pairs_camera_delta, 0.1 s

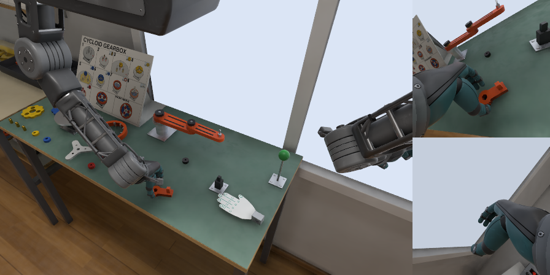R 438 39 643, 53 48 70, 76 -64 -13, 55, tips 15 12 124, 24 82 125, 6 81 125, -10 41 66. L -169 164 922, 1 76 65, -16 65 -75, 47, tips 15 -17 124, 24 -79 126, 6 -79 125, -10 -41 66. Base. Camera 1555, 0 -75 -66

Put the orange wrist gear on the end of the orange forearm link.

R: position x=+0 y=+0 z=+0 grip=-1 thumb thumb_x=+0 thumb_y=+0 thumb_z=+0 index index_x=+0 index_y=+0 index_z=+0 middle middle_x=+0 middle_y=+0 middle_z=+0 ring ring_x=+0 ring_y=+0 ring_z=+0 | L: position x=+0 y=+6 z=+6 rotation rx=+0.0 ry=+0.0 rz=+0.3 grip=-4 thumb thumb_x=+0 thumb_y=-4 thumb_z=-1 index index_x=+0 index_y=+4 index_z=-1 middle middle_x=+0 middle_y=+2 middle_z=-1 ring ring_x=+0 ring_y=+0 ring_z=-1 | base forward=+0 left=+0 turn_left=+0.0
